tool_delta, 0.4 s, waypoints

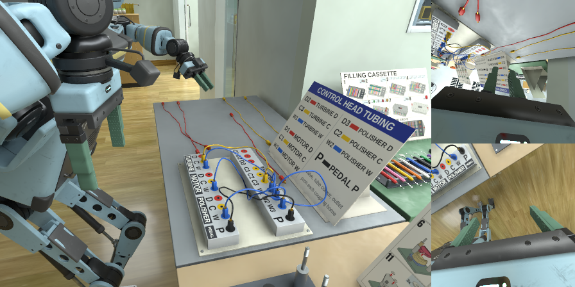R -165 214 357, 0 100 0, -1 0 -100, 110. L -28 317 1089, 61 65 -45, 59 0 80, 23. Base. Camera 525, 0 47 88, 100 -1 0

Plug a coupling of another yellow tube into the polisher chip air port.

R500499500500500500500 L501501500500500500500 B509547375
